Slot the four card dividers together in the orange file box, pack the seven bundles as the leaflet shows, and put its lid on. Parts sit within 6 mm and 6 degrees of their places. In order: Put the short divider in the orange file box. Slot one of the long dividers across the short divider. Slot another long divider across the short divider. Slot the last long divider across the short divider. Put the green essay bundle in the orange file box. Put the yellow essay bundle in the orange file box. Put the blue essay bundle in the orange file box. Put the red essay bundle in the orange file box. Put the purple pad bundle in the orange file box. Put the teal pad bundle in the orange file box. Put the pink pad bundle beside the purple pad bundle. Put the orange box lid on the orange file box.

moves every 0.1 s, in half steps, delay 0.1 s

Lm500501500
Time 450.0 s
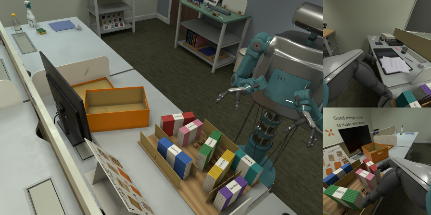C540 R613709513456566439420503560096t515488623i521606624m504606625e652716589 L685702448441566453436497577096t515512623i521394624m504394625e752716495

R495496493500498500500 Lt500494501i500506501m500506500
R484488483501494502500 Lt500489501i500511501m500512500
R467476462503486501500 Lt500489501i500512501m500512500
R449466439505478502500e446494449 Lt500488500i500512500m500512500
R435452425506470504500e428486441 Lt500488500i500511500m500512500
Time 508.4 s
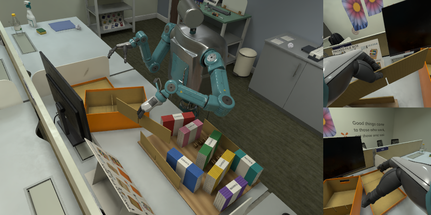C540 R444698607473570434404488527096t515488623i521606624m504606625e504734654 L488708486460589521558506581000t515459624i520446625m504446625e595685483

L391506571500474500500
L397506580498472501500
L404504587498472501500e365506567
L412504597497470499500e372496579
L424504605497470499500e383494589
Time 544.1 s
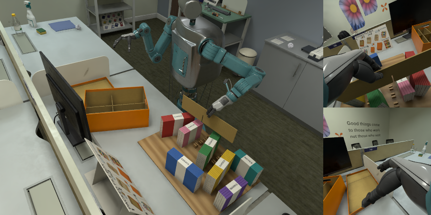C540 R447698645471570435405488530096t515488623i521606624m504606625e508734690 L580708493469593521568506573000t515460624i521447626m504446625e658683553

L377502538501482502500e474480452
L378502540499482503500e460476441
L379502543498482501500e448472431
L380500545500480500500e431470422
L382502549501480502500e410466418
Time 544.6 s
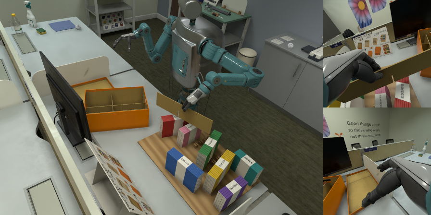C540 R447698645471570435405488530096t515488623i521606624m504606625e508734690 L547709503466593515555506583000t515460624i521447626m504446625e649677539

L382500549499480503500
L383502553499480503500
L382500555501480502500
L385500556501480502500
L386500558500480500500
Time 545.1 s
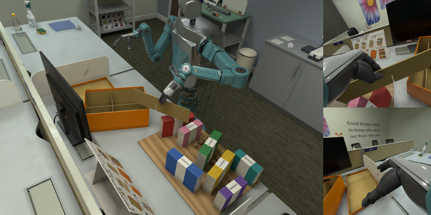C540 R447698645471570435405488530096t515488623i521606624m504606625e508734690 L516709517464593509540506592000t515460624i521447626m504446625e619665518

L386500564498480501500e329454490
L387500568498480501500e329460515
Re503500501 L390500569501482502500e340474532
L393502572501482502500e350486547
L394504574500480500500e357496561
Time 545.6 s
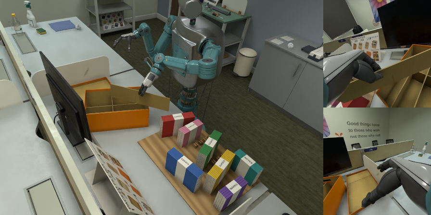C540 R447698645471570435405488530096t515488623i521606624m504606625e509733691 L486709534462593502522506597000t515460624i521447626m504446625e574654518

L394500578500480500500e365498577
L400500582498482501500e375504591
L404500583498482501500e388510600
L412502575500484500500e409514598
L423500564501486502500e430514592
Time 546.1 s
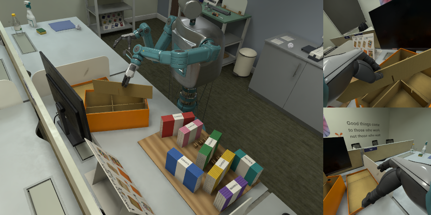C540 R447698645471570435405488530096t515488623i521606624m504606625e508734690 L456710557464593495503507600000t515460624i521447626m504446625e534655544

L447500544499490503500
L469500526499494503500
L485500511
hold
hold
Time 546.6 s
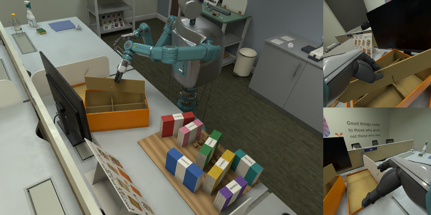C540 R447698645471570435405488529096t515488623i521606624m504606625e508734690 L448710563463593493497507600000t515460624i521447626m504446625e527657555

hold
hold
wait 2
L500508500498496501500
L501518502499492503500
L500528504499492503500
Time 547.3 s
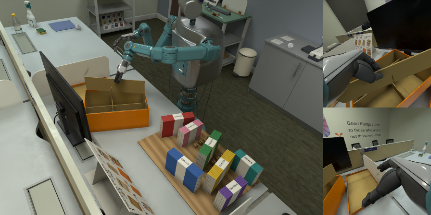C540 R447698645471570435405488529096t515488623i521606624m504606625e508734690 L448712563462592491494507600000t515460624i521447626m504446625e526659556

L499532503499494503500
L500536500
L500538500
L500540500
L500540500500498500500e497516508
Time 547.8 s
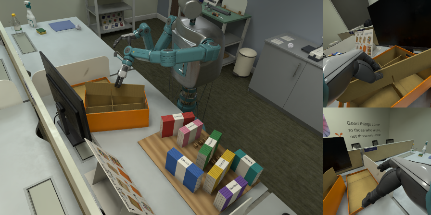C540 R447698645471570435405488529096t515488623i521606624m504606625e508734690 L448722564462592490492508599000t515460624i521447626m504446625e525665558

L500532500500496500500
L501524502500494500500
L501520502500490500500
L501516502500486500500
L499516503500482500500
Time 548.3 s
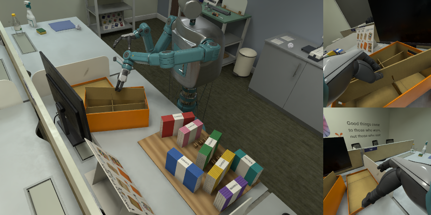C540 R447698645471570435405488529096t515488623i521606624m504606625e508734690 L448728564462592487485508599000t515460624i521447626m504446625e524668560

L500516504498480501500e491532532
L502520504498484501500e495536526
L500526500500490500500e499530518
L500524500e500524511
L500520500e502522504
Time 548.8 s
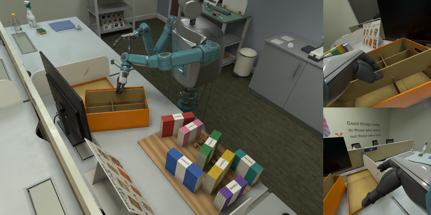C540 R447698645471570435405488530096t515488623i521606624m504606625e508734690 L448734564464592482472508596000t515460624i521447626m504446625e522675567

L500512500e503516501
Le503510501
hold
Li499511496
hold
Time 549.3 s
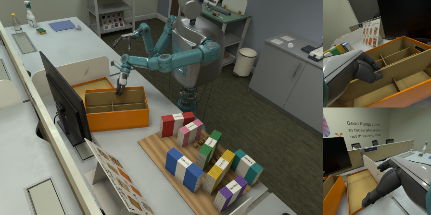C540 R447698645471570435405488529096t515488623i521606624m504606625e509734691 L448736564464592482472508596000t515460624i521447626m504446625e523679568

hold
L500500500
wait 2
L498506501
L498510501499498503500
L498514501e502520506
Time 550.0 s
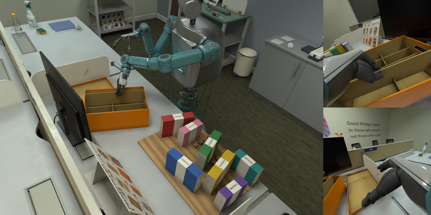C540 R447698645471570435405488529096t515488623i521606624m504606625e509734691 L448737564464592482472508596000t515461624i520448626m504446625e523679568

L498516501e502522506
L501518502e502520506
L501516502e502516506
L501520502e503518507
L498524501e504520509
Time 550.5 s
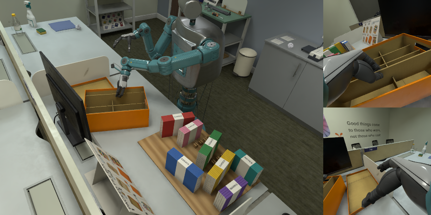C540 R447698645471570435405488529096t515488623i521606624m504606625e508734690 L448741564463591482472508596000t515461624i520448626m504446625e523685571

L500530500
L499532498
L500532500
L500528500
L500522500
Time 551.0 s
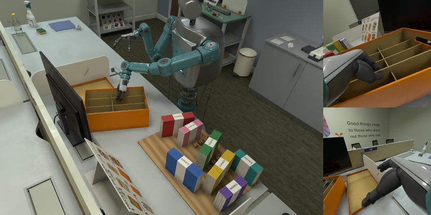C540 R447698645471570435405488529096t515488623i521606624m504606625e508734690 L447749564463591482472508596000t515461624i520448626m504446625e524689573

L502516499e505516507
L500512500
L500510500
L498506501
L500504500
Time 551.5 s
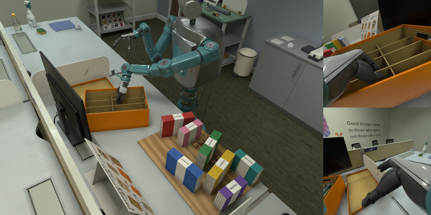C540 R447698645471570435405488529096t515488623i521606624m504606625e508734690 L448752564463591481471508596000t515460624i520448626m504446625e524692576

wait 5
L500500500
hold
hold
hold
Lt501492497i500507497m500502499
Lt500499500i500501500m500501500
Lt500501500i500499500m500499500
Lt500501500i500498500m500498500
Lt500501500i500498500m500497500
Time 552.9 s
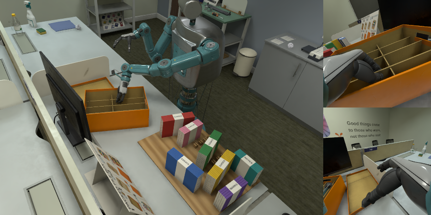C540 R447698645471570435405488529096t515488623i521606624m504606625e508734690 L448752564463591482472508596002t515462624i521447626m504445625e524692576

Lt500502500i500497500m500497500
Lt500504500i499496500m500497500
Lt500503500i500495500
Li500495500m500498500
Li501497499
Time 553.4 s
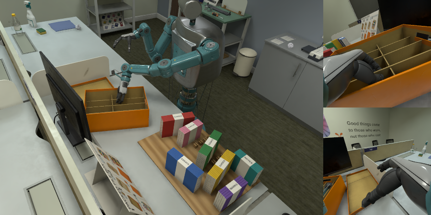C540 R447698645471570435405488529096t515488623i521606624m504606625e508734690 L448752564463591482471508596010t515466624i520441626m504441625e524692576

hold
Lt500501500
hold
hold
L500488500
L500474500i500501500
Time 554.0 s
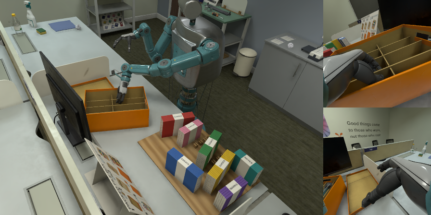C540 R447698645471570435405488529096t515488623i521606624m504606625e508734690 L448752564463591482472508596012t515467624i521439625m504440625e524692576

L500450500
L501428497
L500414500
L504414498t500504500i500496500m500496500
L522428485500496500500t500509500i500490500m500490500e507466454
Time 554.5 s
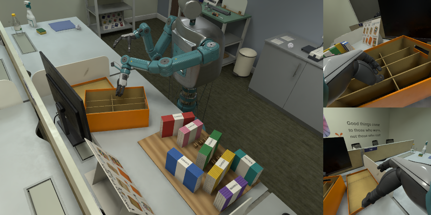C540 R447698645471570435405488529096t515488623i521606624m504606625e508734690 L448735564463591482472508596012t515467624i521440625m504440625e524686569

L545446468502494499500t500514500i500485500m500485500e519474431
L574468448502490499500t500517500i500483500m500483500e539490410
L594484435502486499500t500518500i500482500m500482500e555500402
L604492427502484499500e561484401
L604494427500484500500e565462406
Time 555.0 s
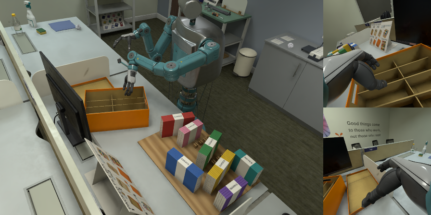C540 R447698645471570435405488529096t515488623i521606624m504606625e508734691 L465724553464591480464507593055t515488624i521418625m504418625e532681550

L605496429502484499500e569456415
L607498428502484499500e576464423
L606498426502484499500e582474431
L606498426502484499500e591478437
L605498429502484499500e596486445
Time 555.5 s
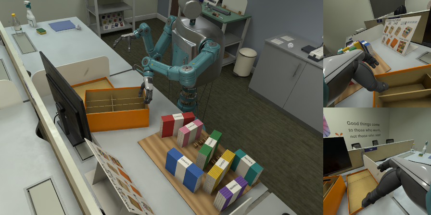C540 R447698645471570435405488529096t515488623i521606624m504606625e508734690 L496722531466591475450505587063t515492624i521414625m504413625e557671524

L605500429502484499500e600494454
L605502429502484499500e607494460
L605502429502484499500e611492469
L605500429502484499500
L605500429502486499500
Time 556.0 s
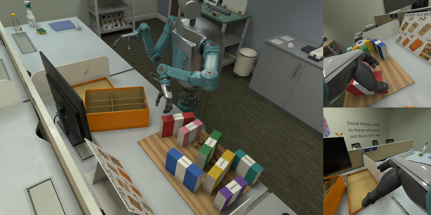C540 R447698645471570435405488529096t515488623i521606624m504606625e508734690 L521722514469591472440504580063t515492624i521414625m504413625e580669515

L605502429502486499500
L603504429500484500500
L603504429500484500500
L605504430500486500500
L605504429500486500500
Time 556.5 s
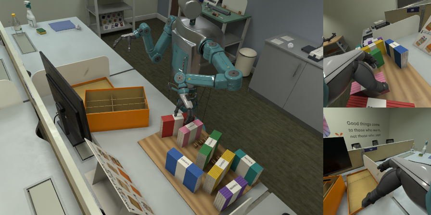C540 R447698645471570435405488529096t515488623i521606624m504606625e508734691 L549723494473591470430502571063t515492624i521414625m504413625e611668516

L605506429500484500500
L603508429501484502500e581496538
L602508432501486502500e572502539
L591506438500488500500
L578506448500488500500
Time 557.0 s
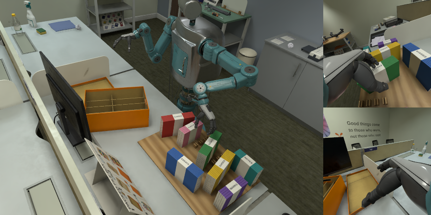C540 R447698645471570435405488529096t515488623i521606624m504606625e508734690 L579725474476591467420501560063t515492624i521414625m504413625e638666528

L556504462500492500500
L532502478500496500500
L515502489
L506500498498498501500
L502500499
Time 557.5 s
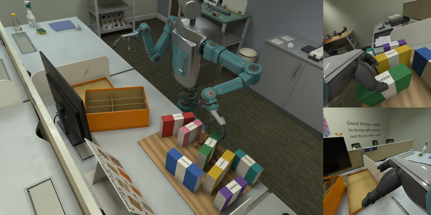C540 R447698645471570435405488529096t515488623i521606624m504606625e508734690 L588726468478591466418501557063t515492624i521414625m504413625e641666530

L500500500
hold
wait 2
L498514501
L497530499
L497538499
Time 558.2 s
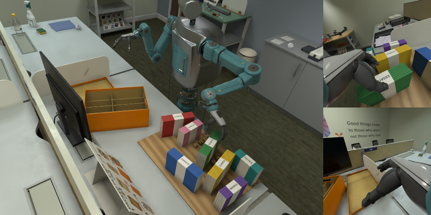C540 R447698645471570435405488529096t515488623i521606624m504606625e508734690 L588729468478591466417501556063t515492624i521414625m504413625e640666530

L497540499
L500536500
L502530499t500496500i500504500m500503500
L500524500i500505500m500505500
L500520500t500497500i500502500m500500501
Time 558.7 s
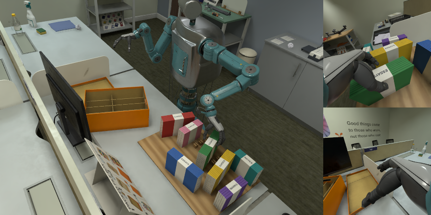C540 R447698645471570435405488529096t515488623i521606624m504606625e508734690 L588737468478591466417501556060t515491624i521415625m504415625e638666528

L500512500t501491500i500505500m500502500
Lt500499500i500501500m500502500
L500500500t500495500i500504500
Lt500499500m500502500
Lt500496500i500505500m500505500
Lt500496500
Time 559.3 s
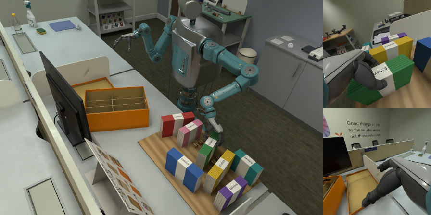C540 R447698645471570435405488529096t515488623i521606624m504606625e508734690 L588739468478591466417501556050t515484624i521420625m504418625e637666527

Lt500501500i500499500m500505500
Lt500496500i500503500m500501500
Lt501483497i500511499m500505499
Lt502471493i499519497m500508498
Lt503469491i499520496m500510497
Lt503469491i499522495m500512497
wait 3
L500492500
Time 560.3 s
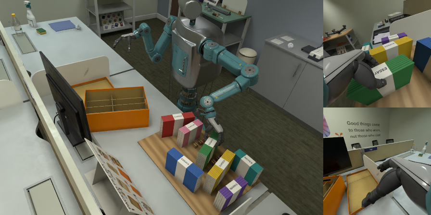C540 R447698645471570435405488529096t515488623i521606624m504606625e508734690 L588739468478591466418501557044t515481624i521423625m504422625e637666527

L500480500
L500450500500498500500
L500418500
L499404503e522502517
L501398502
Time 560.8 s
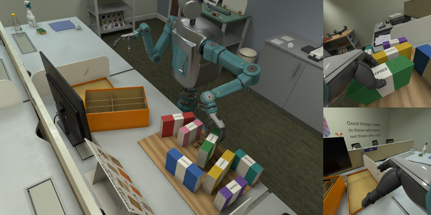C540 R447698645471570435405488529096t515488623i521606624m504606625e508734690 L588728468478591466417501556044t514482624i521423625m503422625e639665529

L501400502
L501402502
L497406503
L495410504
L474430511500504500500
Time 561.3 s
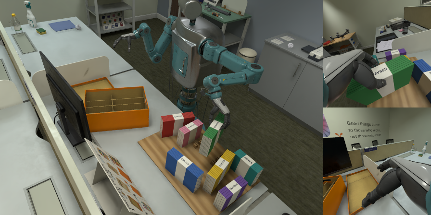C540 R447698645471570435405488529096t515488623i521606624m504606625e508734690 L587702468478591466417501556044t514482624i521423625m503422625e642665531

L451450518500508500500
L425472529500512500500
L411488535500512500500
L402498540500514500500
L402498540500514500500
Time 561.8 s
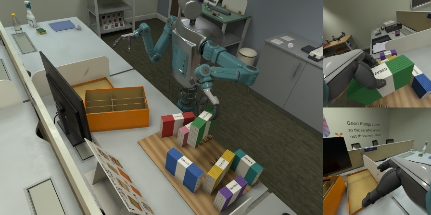C540 R447698645471570435405488530096t515488623i521606624m504606625e508734690 L570696475475592468422501563044t514482624i521423625m503422625e634664525

L405496542500516500500
L406494545498516501500
L408494549498514501500
L408496551500514500500e422494478
L409496553500516500500e424490484
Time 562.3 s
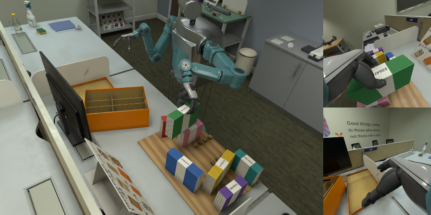C540 R447698645471570435405488530096t515488623i521606624m504606625e508734690 L544697486471591471432501573044t514482624i521423625m503422625e614665517

L411494556500516500500e417490489
L414496559500516500500e417492493
L415496561501516502500e418484499
L418494562501516502500e422482504
L419494566501516502500e418480510
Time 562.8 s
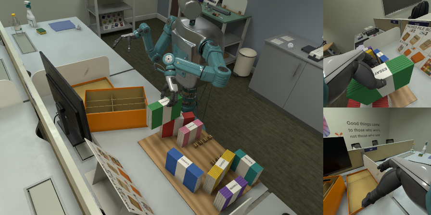C540 R447698645471570435405488530096t515488623i521606624m504606625e508734690 L520697502468592476443501582044t514482624i521423625m503422625e592662514

L422496569500516500500e418488512
Re494504496 L421496570500516500500e417482519
L421496571500516500500e420464527
L427492575499516503500e425450533
L433494578500516500500e425454539
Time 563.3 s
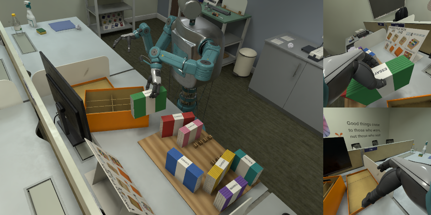C540 R447698645471570435405488530096t515488623i521606624m504606625e508734690 L498698520465592481456501590044t514482624i521423625m503422625e570656518

L430494577500516500500e426474541
L433494579501514502500e431488542
L439496582501514502500e432496545
L439494584500516500500e434492551
L442496585500516500500e438494554
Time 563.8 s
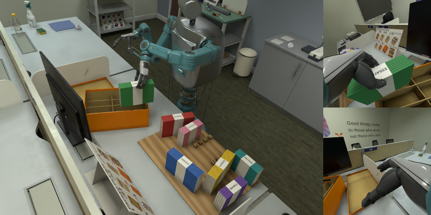C540 R447698645471570435405488530096t515488623i521606624m504606625e508734690 L480698541462592486468501595044t514482624i521423625m503422625e550650529

L447494580500514500500t505469491e444498553
L452494572501512502500e453498550
L468494552501510502500
L483494531
L493492514498502501500
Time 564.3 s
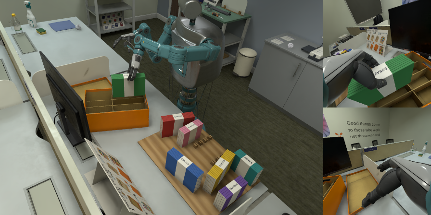C540 R447698645471570435405488530096t515488623i521606624m504606625e508734690 L468699560461592491479501598044t515482624i521423625m503423625e537650543

hold
hold
hold
hold
hold
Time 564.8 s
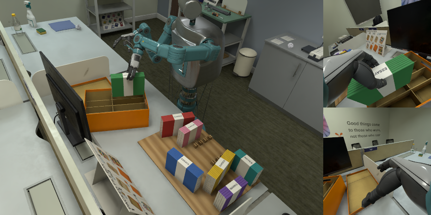C540 R447698645471570435405488529096t515488623i521606624m504606625e508734690 L467699561461592490479502598044t515482624i521423625m503423625e535650544

hold
hold
L504504500500504500500
L507516501502506499500
L504530500501504497500
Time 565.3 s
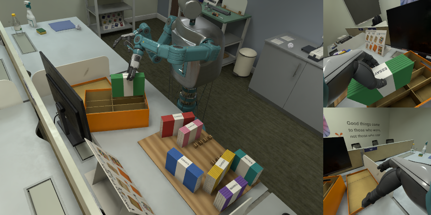C540 R447698645471570435405488529096t515488623i521606624m504606625e508734690 L467700561461592491481501598044t515482624i521423625m503423625e536651544

L500538500500502496500
L498546501501500493500
L501548502501500493500
L501542502e493520505
L503538501e493518505
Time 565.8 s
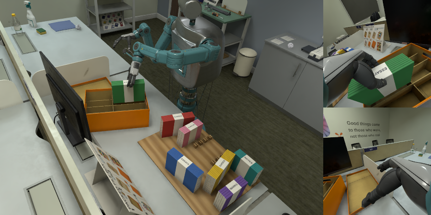C540 R447698645471570435405488529096t515488623i521606624m504606625e508734690 L467713560466594493482501598044t515482624i521423625m503423625e534657544

L503546501501500502500e496524502
L503556501500500504500e496532502
L504564500500500504500e498536501
L504564500498500505500e497536503
L504558500498500505500e496532506
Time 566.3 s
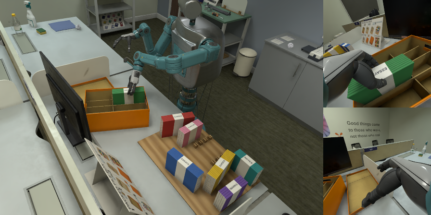C540 R447698645471570435405488529096t515488623i521606624m504606625e508734690 L467731561463593492482501598044t515482624i521423625m503423625e533668545

L503546503500500504500e498528505
L503528501e499518503
L503516501e499510503
Le500502500
Lt503469491m501511497
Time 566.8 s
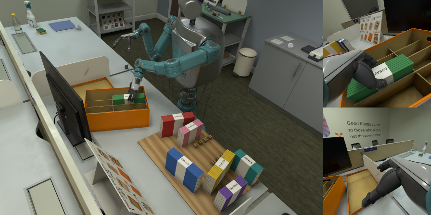C540 R447698645471570435405488529096t515488623i521606624m504606625e508734690 L467740561461592492482501598044t515482624i521423625m503423625e533673545

hold
hold
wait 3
L503492501
hold
hold
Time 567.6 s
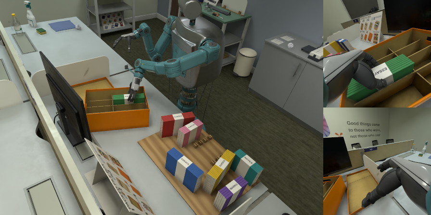C540 R447698645471570435405488529096t515488623i521606624m504606625e508734690 L468740561461592492482501598044t515482624i521423625m504423625e533672545

hold
L501498502t501484497i500511498m500506499
Lt501500500i500501500m500501500
Lt500501500i500499500m500499500
Lt500501500i500498500m500498500
Lt500501500i500498500m500498500
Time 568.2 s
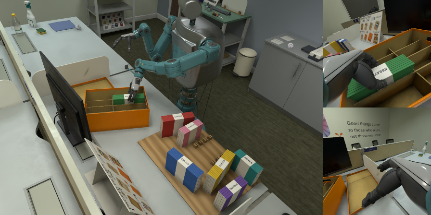C540 R447698645471570435405488529096t515488623i521606624m504606625e508734690 L467740561461592492482501598047t514484625i521422625m503422626e533672545

Lt500502500i500498500m500498500
Lt501506500i500495500m500495500
Lt501505500
Lt501503500i500498500m501498500
Li500501500m501502500
Lt500499500i500502500
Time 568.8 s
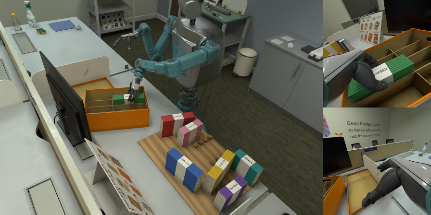C540 R447698645471570435405488529096t515488623i521606624m504606625e508734690 L468739561461592492482501598058t515489625i521416625m504416626e533672545

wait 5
L500502500
hold
hold
hold
L499486498
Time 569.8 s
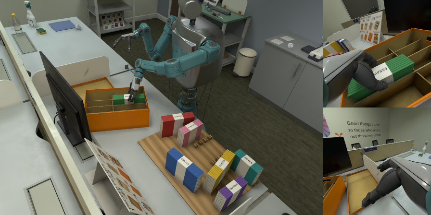C540 R447698645471570435405488529096t515488623i521606624m504606625e508734690 L468740561461592492482501598055t515488625i521418625m504418626e533673545

L499472498
L499450498
L506434493t500503500i500497500m500497500e509456485
L529444471500494500500t500505500i500496500m500496500
L553464446500490500500t500504500
